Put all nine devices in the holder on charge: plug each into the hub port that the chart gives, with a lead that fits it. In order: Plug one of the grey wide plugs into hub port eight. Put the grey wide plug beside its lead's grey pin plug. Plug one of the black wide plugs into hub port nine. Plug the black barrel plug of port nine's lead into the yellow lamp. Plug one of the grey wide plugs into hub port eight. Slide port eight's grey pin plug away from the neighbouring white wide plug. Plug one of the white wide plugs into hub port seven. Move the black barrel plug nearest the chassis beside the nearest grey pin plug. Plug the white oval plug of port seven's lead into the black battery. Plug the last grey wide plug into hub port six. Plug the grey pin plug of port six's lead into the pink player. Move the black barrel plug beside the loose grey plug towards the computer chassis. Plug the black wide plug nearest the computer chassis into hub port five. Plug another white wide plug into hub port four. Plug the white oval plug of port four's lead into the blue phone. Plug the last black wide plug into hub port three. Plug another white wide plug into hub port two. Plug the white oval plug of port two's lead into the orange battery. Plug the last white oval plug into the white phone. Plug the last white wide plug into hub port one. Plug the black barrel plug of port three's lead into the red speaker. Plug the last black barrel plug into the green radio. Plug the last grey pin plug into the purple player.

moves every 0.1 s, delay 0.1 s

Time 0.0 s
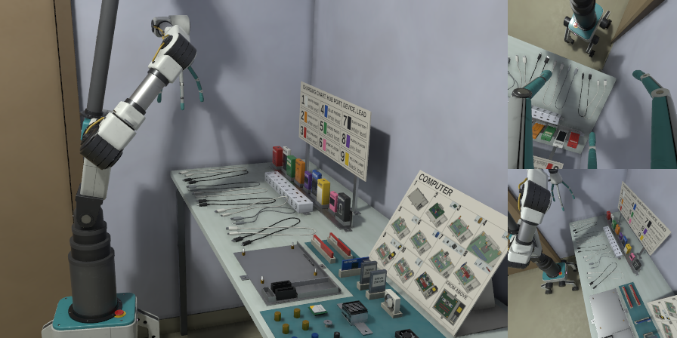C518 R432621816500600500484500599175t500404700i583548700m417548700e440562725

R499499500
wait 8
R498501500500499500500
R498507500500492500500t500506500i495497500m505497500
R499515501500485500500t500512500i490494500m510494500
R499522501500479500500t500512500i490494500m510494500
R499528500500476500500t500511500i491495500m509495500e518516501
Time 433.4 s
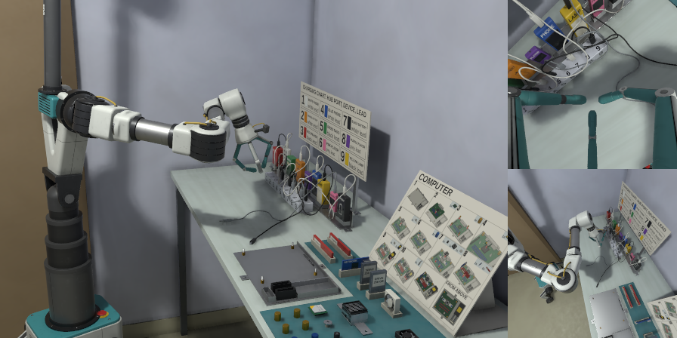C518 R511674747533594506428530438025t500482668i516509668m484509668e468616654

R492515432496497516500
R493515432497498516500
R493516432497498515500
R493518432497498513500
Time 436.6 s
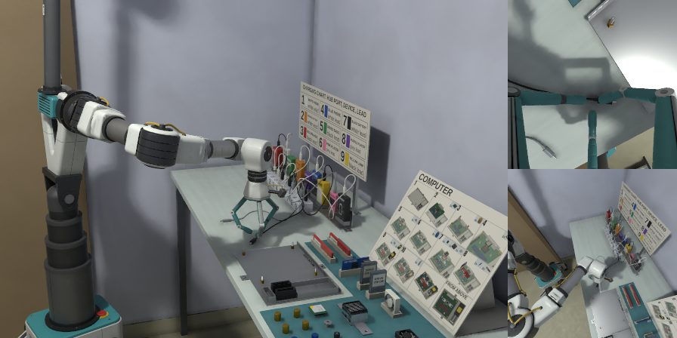C518 R506703676499600500425500434025t500482668i516509668m484509668e440607614

R499508500
R498505500
hold
hold
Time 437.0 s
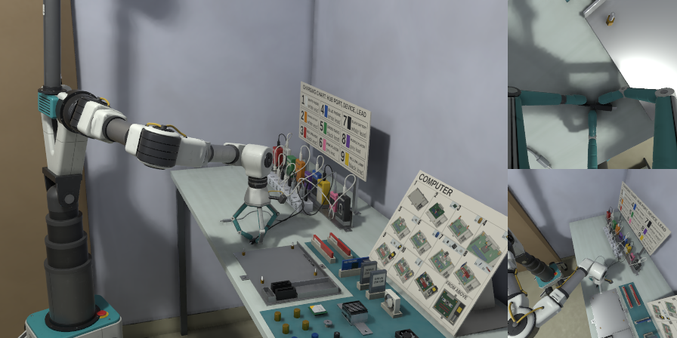C518 R506707675499600500425500434025t500482668i516509668m484509668e441608615

R499500501
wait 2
Rm501500499
hold
Rt500504501i495497500m505497500
Rm504497500
R498499500t500505500m504497500
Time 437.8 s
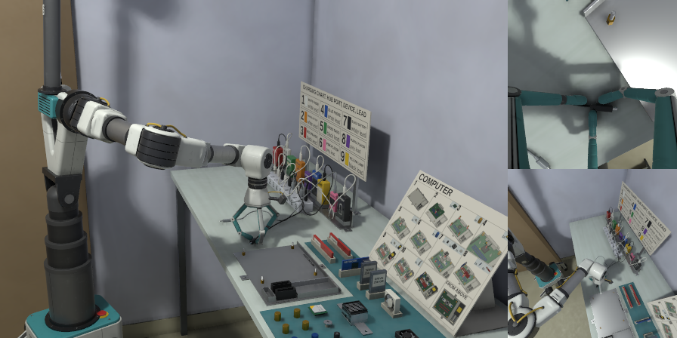C518 R506707675500600500425500434022t500483667i515509668m485509667e441608615

Rt500505500i495497500m504497500
Rt500505500i495497500m504498500
Rt500504501i499500500m501500500
R499499500500501500500t500505500m500501499
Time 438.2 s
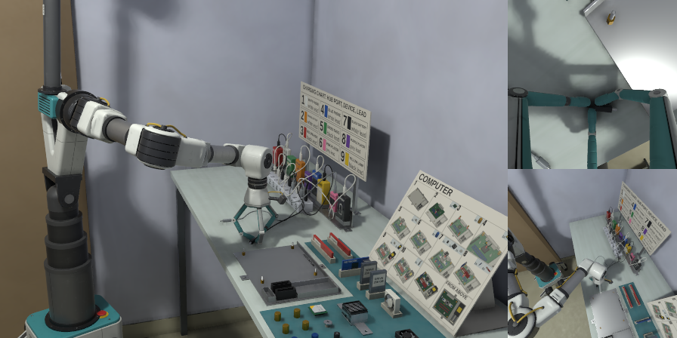C518 R506707675500600500425500434009t500490667i510505668m490505668e441608615

Rt500505500
Rt500505500
Rt500505500
Rt500501500i498499499
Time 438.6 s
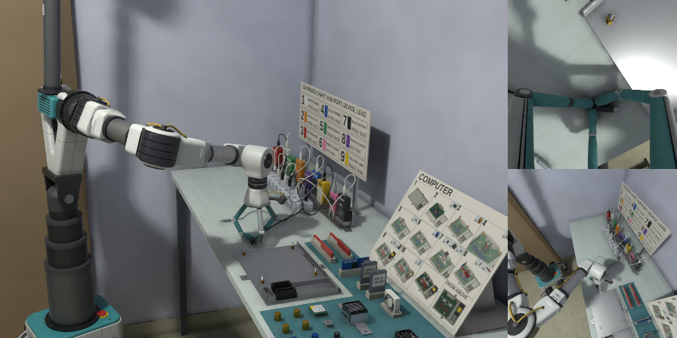C518 R506707675500600500425500434007t500495667i510506668m489507668e441608615

Rt500502498i495497497m505496498
Rt500504497i493496496m507495496
hold
Rt500503499i497498499m504497498
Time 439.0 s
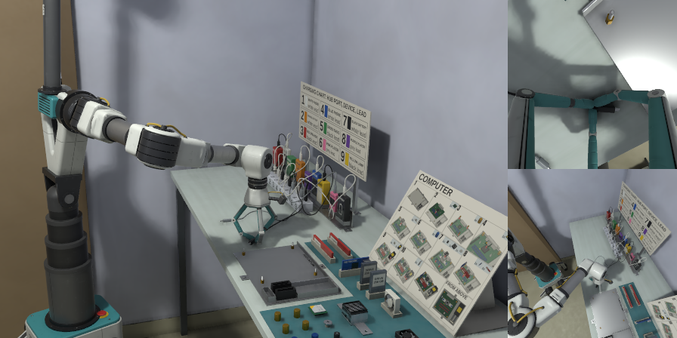C518 R506707675499600500425500434003t500497667i507504666m490506667e441608615

R499499500
hold
hold
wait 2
Rt500503498m505496498
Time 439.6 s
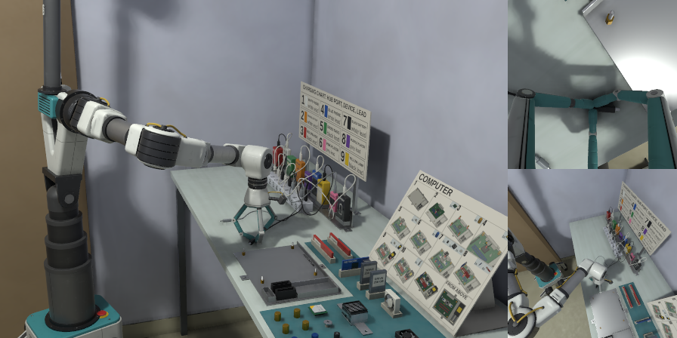C518 R506707675500600500425500434002t500497667i507504667m490507667e441608615

R499500501i496498498
Ri497498498
Rm504497498
R498499500m505496498
Ri496498498
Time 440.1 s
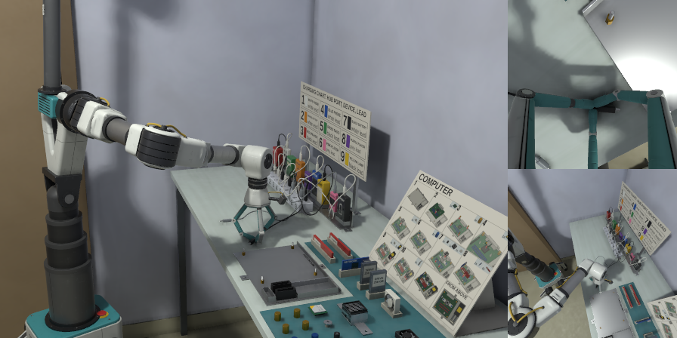C518 R506707675500600500424500434002t500497667i507504666m490507667e441608615

Rt500504498m506496497
Rt500504498m505496497
hold
Rt500503499i498499499m504497498
Ri497498498
Rt500504498m505496498
R499498500i496498498m506496497
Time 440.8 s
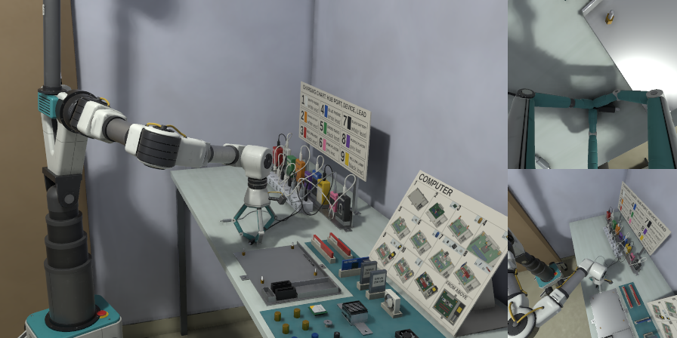C518 R506707675500600500425500434002t500497667i507504666m490506667e441608615

R499495500
R499491501
R499485501t500503499i498499499m504497498
R499481501
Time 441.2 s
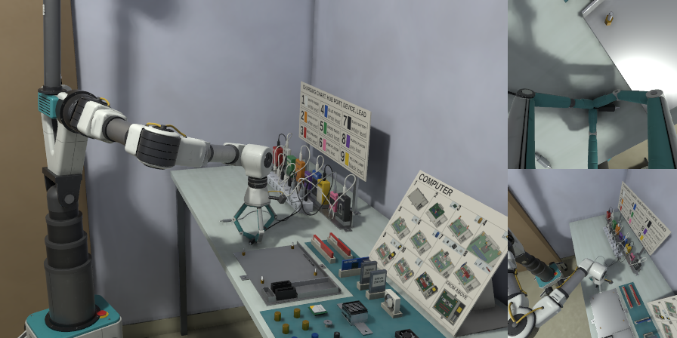C518 R506706675500600500425500434002t500497667i506504666m491506667e441608615

R499477500
R498475500t500503498i497498499
R498480500
hold
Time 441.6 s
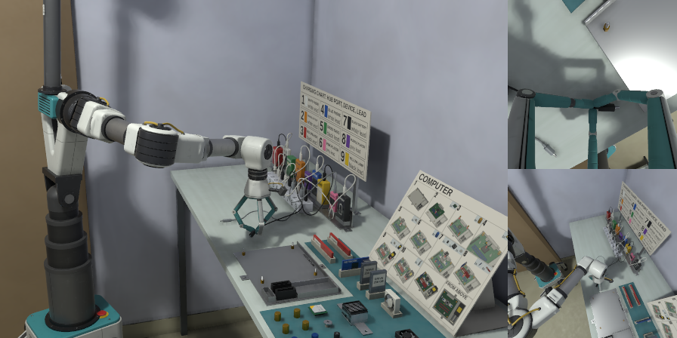C518 R506699675500600500425500434002t500497667i507504667m491506667e440607614

hold
hold
hold
R496489510
R493478521
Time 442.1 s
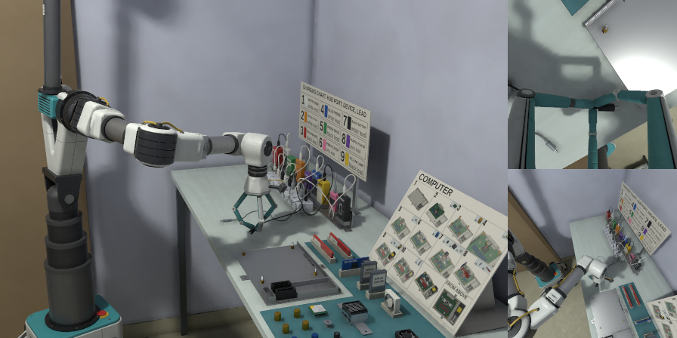C518 R506698675500600500425500434002t500497667i507504667m491506667e439606613

R490466535
R488460543
R488456548500501498500
R488455551501503496500
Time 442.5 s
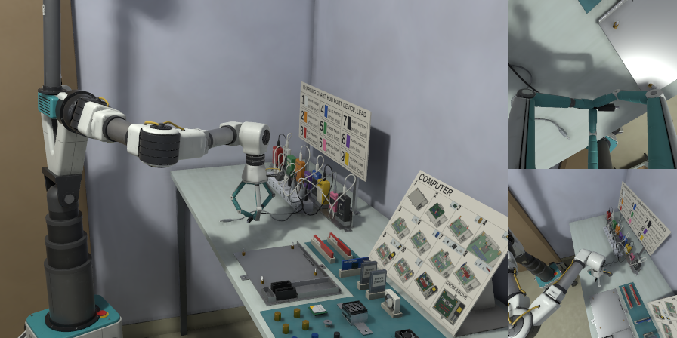C518 R504689684500600500425500434002t500497667i507504667m491506667e442607616

R488455553502505493500
R489456554504508490500
R491459556505509488500
R493462558506510487500
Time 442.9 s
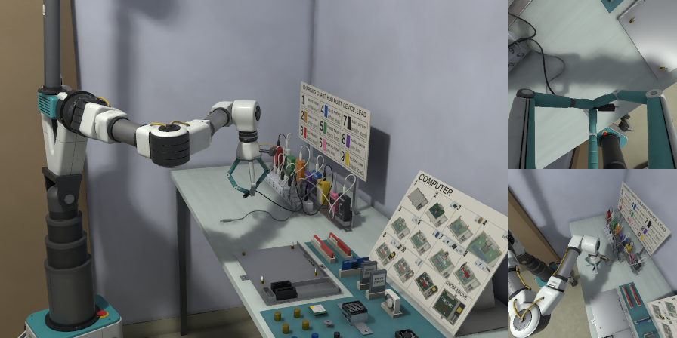C518 R501675701507600502422506438002t500497667i507504667m490506667e448609621

R495465560507511486500
R498467561508511486500e523503529
R499470562509512485500
R501472563509512484500
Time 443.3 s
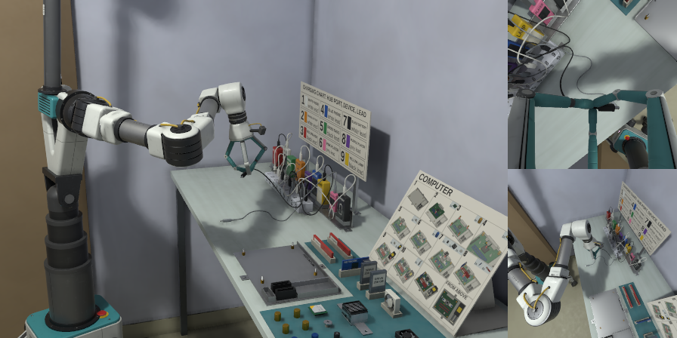C518 R501663720522597507417523449002t500497667i507504667m491506667e455610630

R503474564510512484500
R505476564511512484500
R507478564512512484500
R508480564513511483500
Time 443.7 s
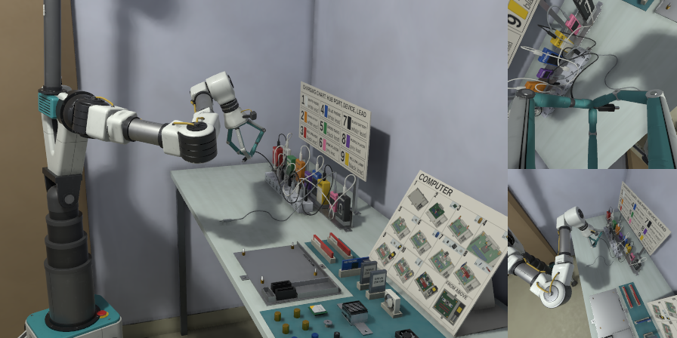C518 R504655741540591512417542464002t500497667i507504667m490506667e464612645

R510482565514511483500
R512484565515511483500i497498498
R513485564515510483500t500504498i496498498m505496498
R516486564515510484500i496498497m506496497
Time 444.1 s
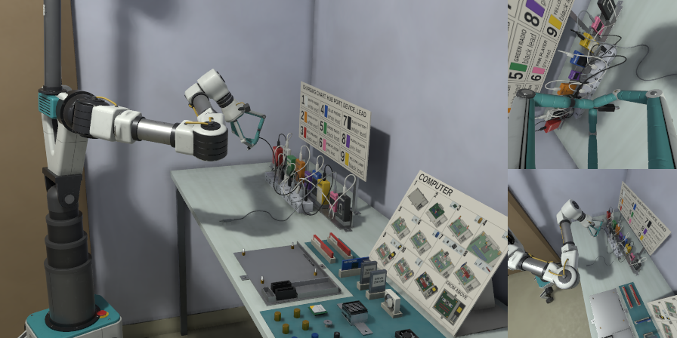C518 R509648762558579519423561482002t500497667i507504667m490506667e471616662

R518488563515509484500t500505497i495498497
R520489563516508484500
R522492563516507484500
R524493562516507485500e498513547
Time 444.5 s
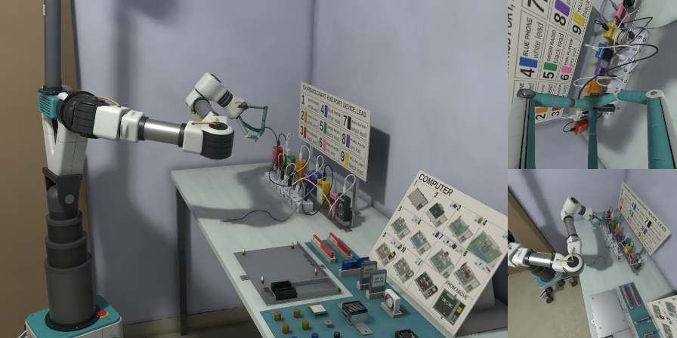C518 R516643783573565523433575501002t500497667i506504667m491506667e474621680

R527498561515506486500
R530502559514505486500
R534510556514504487500
R537518551513504487500
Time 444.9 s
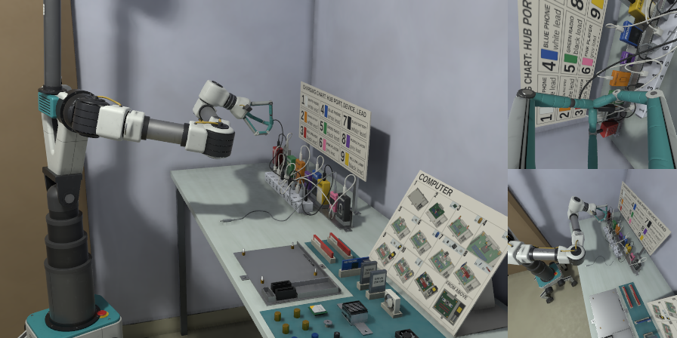C518 R526641804583548526446582519002t500497667i506504667m491506667e473626696

R540529542512503488500
R540539532509501489500
R537544520506500492500
R533545511
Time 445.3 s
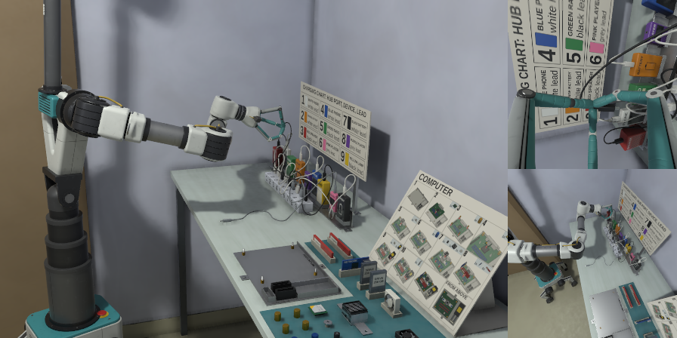C518 R540648819590533528459585532002t500497667i506504667m491506667e469633708

R526538505e494513507
R518529502
R510517501t500503499i498498499m504496498
hold
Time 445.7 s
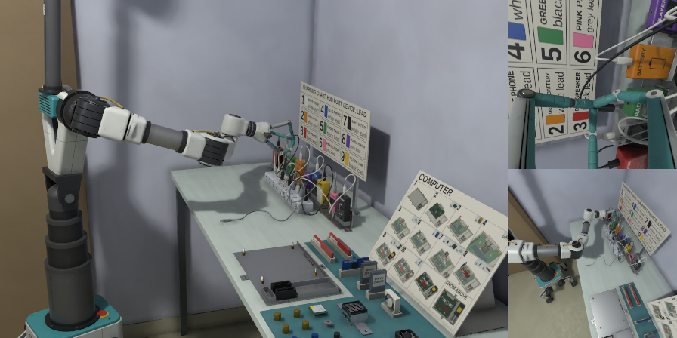C518 R550662822591529529462586534002t500497667i506504667m491506667e467638712

Rt500503498
R499499500
hold
Ri497498498
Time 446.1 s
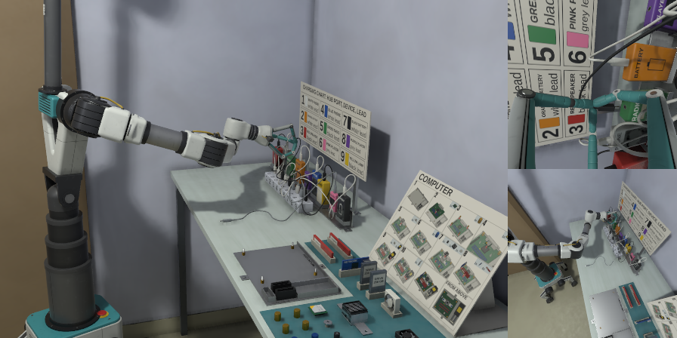C518 R551664822591529529462586534002t500497667i507504667m491506668e467639712

hold
hold
R498499499
R496500497500500499500
R495501496
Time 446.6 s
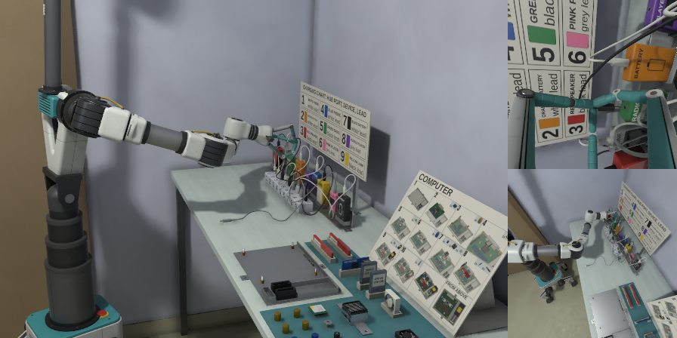C518 R551664822591529529462586534002t500497667i506504667m491506668e467638712

R495502495
R496502496500500499500
R497503498
R499502501
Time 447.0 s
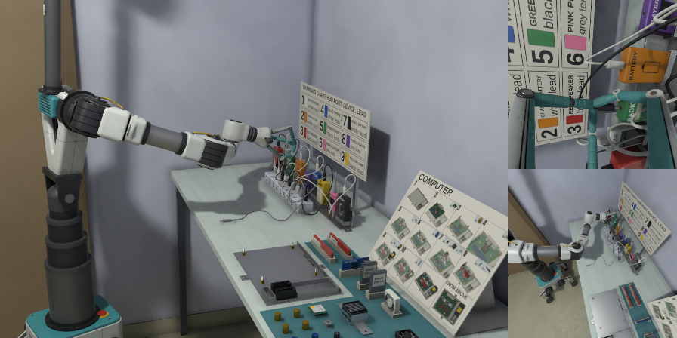C518 R550665820591528529463586534002t500497667i506504667m491506668e467639710

R500502503
R501502505
R501502505
R502502505
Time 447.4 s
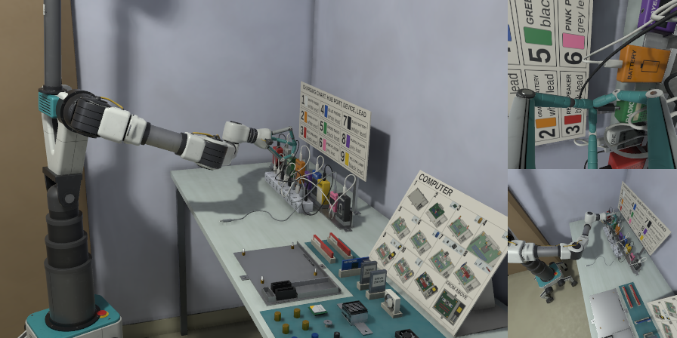C518 R550666821592528529463586534002t500497667i506504667m491506668e466640711

R502502504
R501502504
hold
R499501501
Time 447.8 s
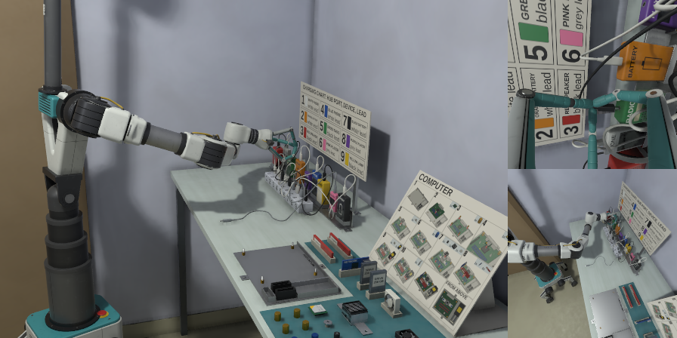C518 R551667823592528529463586534002t500497667i506503667m491506667e466640713

R499502499
R498503499
hold
Rt500505497i496499498m505497497
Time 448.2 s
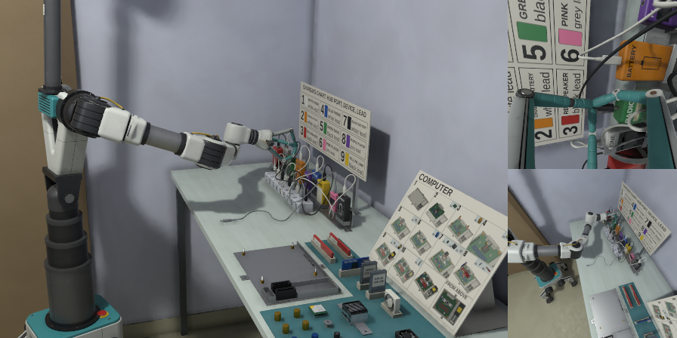C518 R551668823592528529463586534002t500496667i506503667m490505668e465641713

Rm506497497
Rt500506497i495498498m507496497
hold
hold
